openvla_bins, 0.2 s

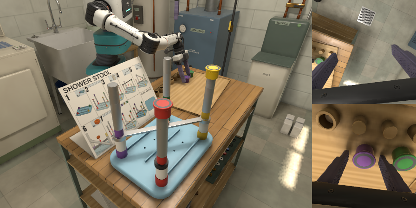R 196 -167 1311, 30 88 37, 52 -48 71, 71. L 148 -636 1465, 1 83 55, 14 -55 83, 128. Base. Camera 618, 0 -83 -55

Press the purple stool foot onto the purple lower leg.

128 128 128 128 129 129 62 128 128 128 128 128 128 255 128 128 128
